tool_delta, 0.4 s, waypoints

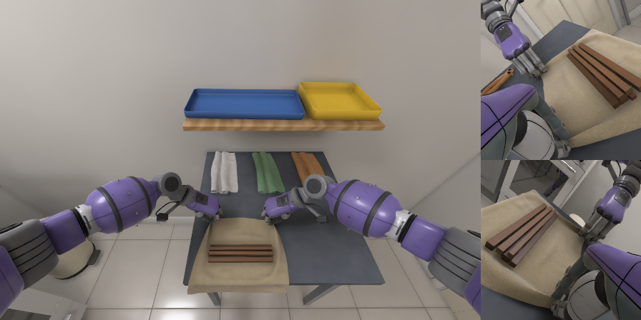R 117 612 311, 0 100 6, -100 0 0, 0, tips 16 44 122, 21 56 125, 4 54 124, -12 51 122. L -106 611 317, 0 100 5, -100 0 0, 0, tips 16 -44 122, 20 -57 125, 4 -55 124, -13 -52 122. Base. Head 0 45. Camera 631, 0 70 71, 100 0 0

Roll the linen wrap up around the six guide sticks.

R477499501501496500500t501508497i500493497m500499499r500499500 L478501501500496500500t501492497i500508497m500502499r500501500 B500500500 E500498
